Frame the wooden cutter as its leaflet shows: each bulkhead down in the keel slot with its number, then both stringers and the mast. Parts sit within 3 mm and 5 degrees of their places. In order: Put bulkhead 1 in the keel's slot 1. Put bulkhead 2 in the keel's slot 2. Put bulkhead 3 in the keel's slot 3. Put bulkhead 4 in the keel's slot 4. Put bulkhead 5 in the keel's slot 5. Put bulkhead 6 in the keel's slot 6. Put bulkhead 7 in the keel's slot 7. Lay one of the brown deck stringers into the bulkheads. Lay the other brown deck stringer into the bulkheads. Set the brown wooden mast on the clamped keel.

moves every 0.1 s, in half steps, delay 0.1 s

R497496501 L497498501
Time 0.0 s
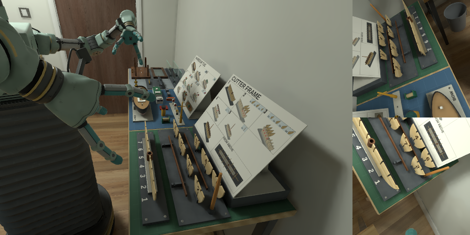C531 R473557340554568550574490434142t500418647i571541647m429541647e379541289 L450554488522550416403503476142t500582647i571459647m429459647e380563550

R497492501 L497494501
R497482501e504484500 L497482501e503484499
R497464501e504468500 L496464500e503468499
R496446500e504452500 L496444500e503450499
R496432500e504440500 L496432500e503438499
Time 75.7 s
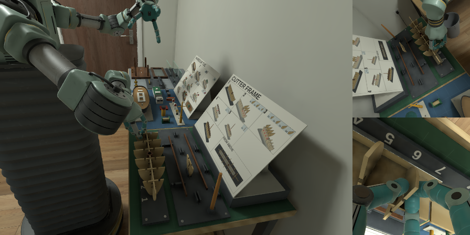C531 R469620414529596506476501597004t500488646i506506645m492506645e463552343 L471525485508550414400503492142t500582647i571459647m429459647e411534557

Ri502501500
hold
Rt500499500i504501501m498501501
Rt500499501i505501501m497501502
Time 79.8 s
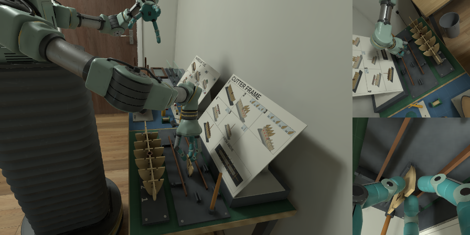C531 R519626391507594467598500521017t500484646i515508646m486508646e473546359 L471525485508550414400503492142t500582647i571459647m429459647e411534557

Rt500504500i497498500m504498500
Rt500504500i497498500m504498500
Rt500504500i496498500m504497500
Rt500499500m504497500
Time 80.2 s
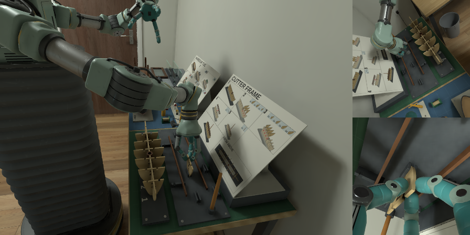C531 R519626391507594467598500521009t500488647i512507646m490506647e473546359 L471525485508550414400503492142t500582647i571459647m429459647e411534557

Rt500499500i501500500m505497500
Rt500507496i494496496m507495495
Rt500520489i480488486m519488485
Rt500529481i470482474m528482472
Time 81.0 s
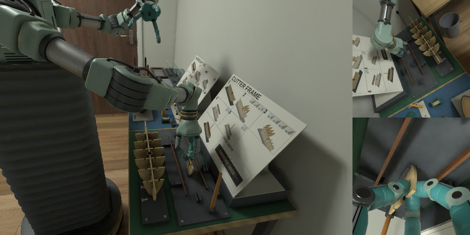C531 R519626391507594467598500521000t500491645i506505644m496505645e473546359 L471525485508550414400503492142t500582647i571459647m429459647e411534557

R487426509498488499500
R472396518500476500500
R445378534500456500500
R422378549500438500500
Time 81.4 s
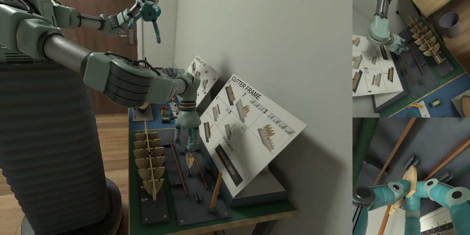C531 R517615392509594467596500528000t500491645i506505644m496505645e473542356 L471525485508550414400503492142t500582647i571459647m429459647e411534557

R404402559500424500500
R397432564500418500500
R394464565499414502500
R394484565499414502500
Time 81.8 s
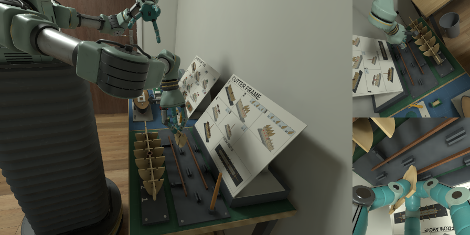C531 R504600401522594474578499562000t500491645i506505644m496505645e472533350 L470525485508550414400503492142t500582647i571459647m429459647e411534557

R396494566499414502500
R396496566500414500500
R396498566500414500500
R396496566500414500500e502534523
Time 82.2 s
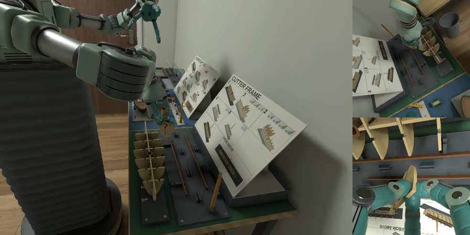C531 R489599412531594486542500591000t500491645i506505644m496505645e472535350 L471525485508550414400503492142t500582647i571459647m429459647e411534557

R396498566500414500500
R400498563500418500500
R415506553500430500500
R435512540500446500500
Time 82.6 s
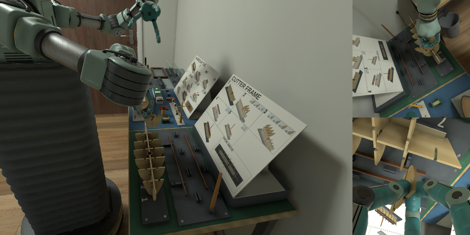C531 R473599422535594501498500600000t500491645i506505644m496505645e473540354 L471525485508550414400503492142t500582647i571459647m429459647e411534557

R458512524
R477506511502484501500
hold
R496498500
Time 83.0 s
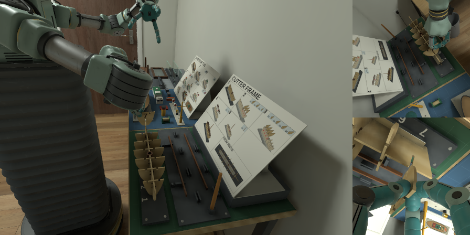C531 R467601426534594507479500598000t500491645i506505644m496505645e473544358 L471525485508550414400503492142t500582647i571459647m429459647e411534557

hold
R497498501500500500500
hold
R499500502500502500500
R502504501501504498500
R502508501
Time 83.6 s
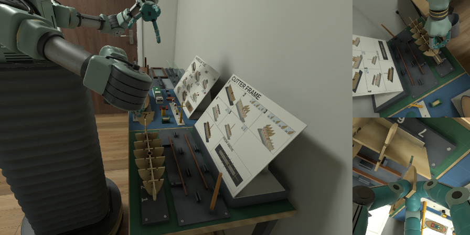C531 R467601427533594508479500598000t500491645i506505644m496505645e473544357 L471525485508550414400503492142t500582647i571459647m429459647e411534557

R500514500
R497520501
R496528500
R496534500
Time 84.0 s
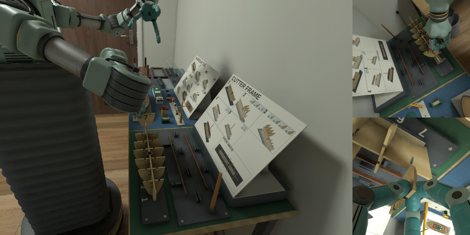C531 R467604427534594507481499598000t500491645i506505644m496505645e472546357 L471525485508550414400503492142t500582647i571459647m429459647e411534557

R496534498
R498532499
R498526499
R498520499
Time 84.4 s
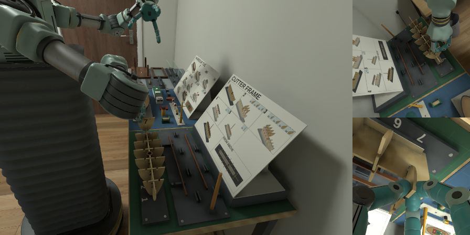C531 R467609427534594507481499598000t500491645i506505644m496505645e470550357 L471525485508550414400503492142t500582647i571459647m429459647e411534557

R498516499
hold
hold
hold
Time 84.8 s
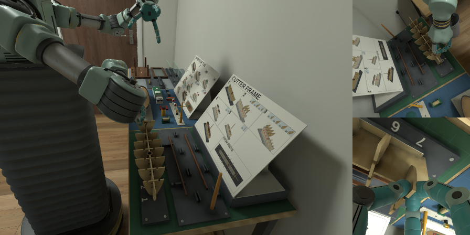C531 R467612427534594507481499598000t500491645i506505644m496505645e469553356 L471525485508550414400503492142t500582647i571459647m429459647e411534557

hold
R497508501
R497518501
R496528500
R496532498
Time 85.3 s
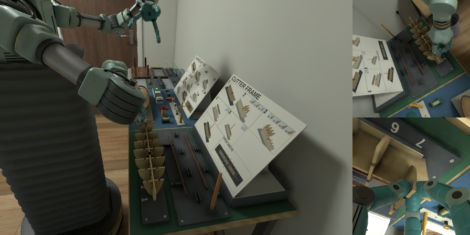C531 R467614427534594507481499598000t500491645i506505644m496505645e469553356 L471525485508550414400503492142t500582647i571459647m429459647e411534557

R496528498
R498520499
R497512501
R497506501t500521487i477486481m524485479
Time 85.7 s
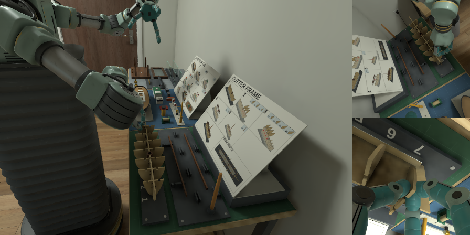C531 R467619427534594507481499598000t500491645i506505644m496505645e467557356 L471525485508550414400503492142t500582647i571459647m429459647e411534557

Rt500507496i492495495m509494494
R497500501t500499500i501500500m499500500
Rt500498500i502501500m498501500
Rt500497500i503501500m498501500
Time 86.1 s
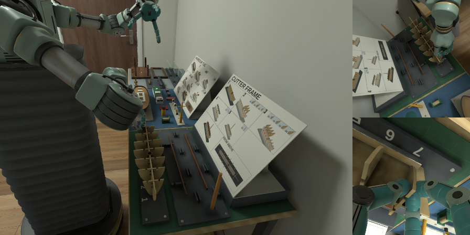C531 R467619427534594507481499598001t500490646i507505644m495505645e467557356 L470525485508550414400503492142t500582647i571459647m429459647e411534557

Ri501501499m498501499
hold
hold
hold
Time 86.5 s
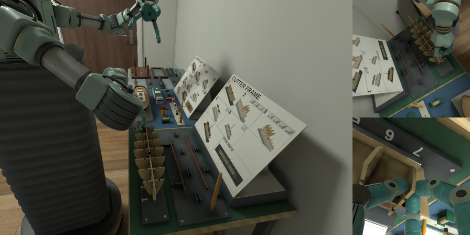C531 R467620427534594507481499598007t500487646i509507644m493507645e467557356 L471525485508550414400503492142t500582647i571459647m429459647e411534557

Rt500499500i503500501m496501501
Rt500498500i504501502m495501501
Rt500498501i504501503m495501502
Rt500498501i503501502
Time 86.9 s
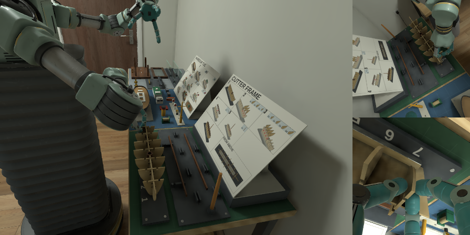C531 R467620427534594507481499598010t500486646i510507644m490507645e467557356 L471525485508550414400503492142t500582647i571459647m429459647e411534557

Rm497501501
Rm496501501
R499494502
R499480502m496501502
R503462499498498499500m495501502
R513440491498492499500
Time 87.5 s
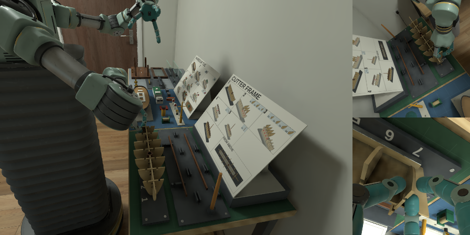C531 R467619427534594507481499598014t500484647i513508646m488508646e467557356 L471525485508550414400503492142t500582647i571459647m429459647e411534557

R531428477495482502500t500498500i503501500m496502501
R559440459491464505500m499501500
R586460443488448507500t500498500
R608482429487436509500m501500499
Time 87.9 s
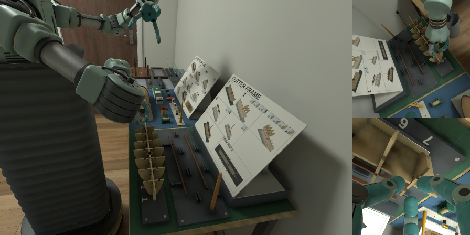C531 R471610425533594508473501596020t500483647i515508646m483509647e469549352 L471525485508550414400503492142t500582647i571459647m429459647e411534557

R619490421487430509500
R624494419487426509500
R626494420485422508500
R619496425483420508500
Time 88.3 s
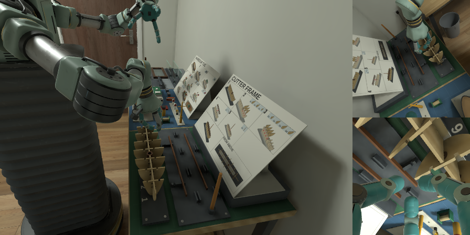C531 R488608413525596511442506581020t500482647i516509646m484509647e464541338 L471525485508550414400503492142t500582647i571459647m429459647e411534557

R592498441482416509500
R562506463482412509500
R531528481482410511500
R511554494482410511500
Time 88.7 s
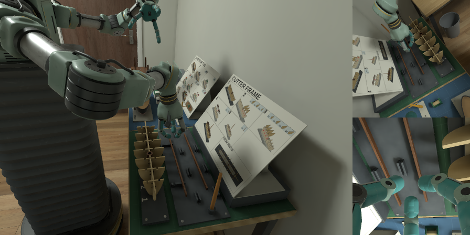C531 R504609403515598511413508549020t500482647i516509646m484509646e463537336 L471525485508550414400503492142t500582647i571459647m429459647e411534557

R503580499480412510500
R497592501482416509500
R497584501483430508500
R497564501489446506500
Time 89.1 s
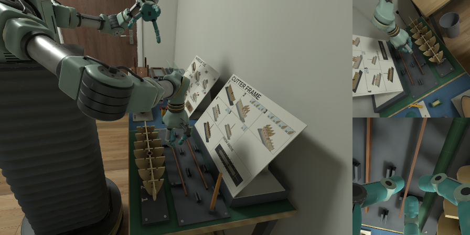C531 R506619402505600505400504503020t500482647i516509646m484509646e466542342 L471525485508550414400503492142t500582647i571459647m429459647e411534557

R497538501492468503500
hold
hold
hold
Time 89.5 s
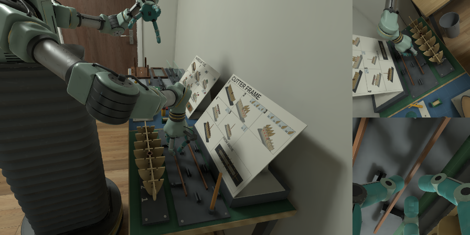C531 R506628402501600500402501480020t500482647i516509646m484509646e467547346 L471525485508550414400503492142t500582647i571459647m429459647e411534557

hold
R497498501
R497504501
R497512501
R498522499501500498500e502510510
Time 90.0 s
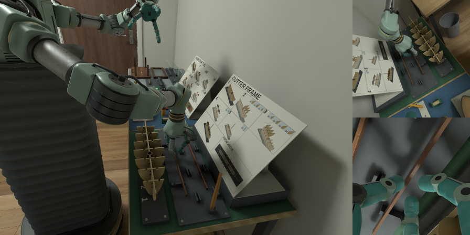C531 R506628402501600500402501479020t500482647i516509646m484509646e467547347 L471525485508550414400503492142t500582647i571459647m429459647e411534557

R498530499
R498532499
R497530501
R497520501
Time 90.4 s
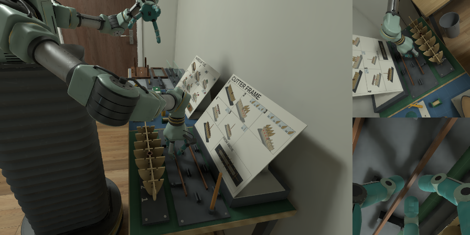C531 R506632402502600501402502479020t500482647i516509646m484509646e467549347 L471525485508550414400503492142t500582647i571459647m429459647e411534557

hold
hold
Rt500504500i497499500m503498500
Rt500505500i496498500m504498500
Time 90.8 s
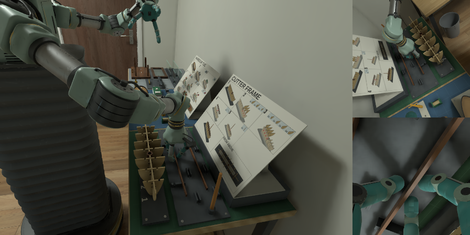C531 R506635402502600501402502479020t500482647i516509646m484509646e466550348 L471525485508550414400503492142t500582647i571459647m429459647e411534557

Rt500505500m504498500
Rt500505500i496498500m504497500
Rt500505500i496498500m504497500
Rt500503500i496498500m504497500
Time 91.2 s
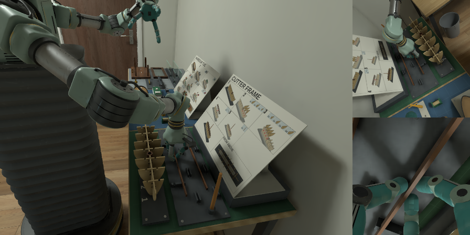C531 R506635402502600501402502479011t500487647i512507646m488507647e466550348 L471525485508550414400503492142t500582647i571459647m429459647e411534557

Rt500500499i501500500m505497500
Ri501500500m505496499
Rt500502499i499499500m502498499
Rt500509497i491495496m508495495
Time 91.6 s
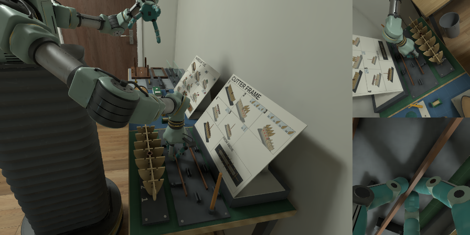C531 R506635402502600501402502479008t500487647i511507647m492506648e466550348 L471525485508550414400503492142t500582647i571459647m429459647e411534557

Rt500514494i484491491m514491490
Rt500517491i481488487m518488486
R497494501i484489488
R497480501t500516491m516488488
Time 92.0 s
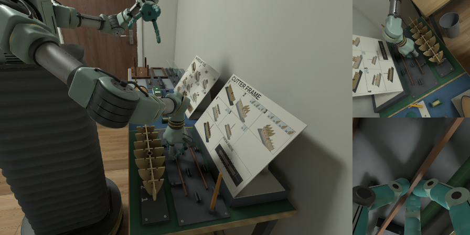C531 R506635402502600501402502479002t500490647i506506645m495505646e466550348 L471525485508550414400503492142t500582647i571459647m429459647e411534557

R496458500
R489426499
R479398497
R453384491499500502500
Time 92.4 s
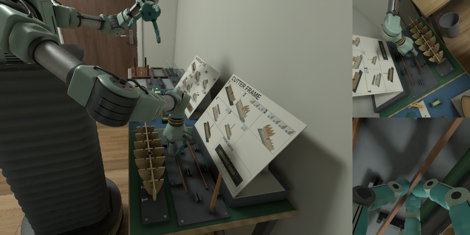C531 R505631402502600501402502479001t500490647i506505645m495505645e466548347 L471525485508550414400503492142t500582647i571459647m429459647e411534557

R427388486
R406416480
R397448479498500504500
R407482481
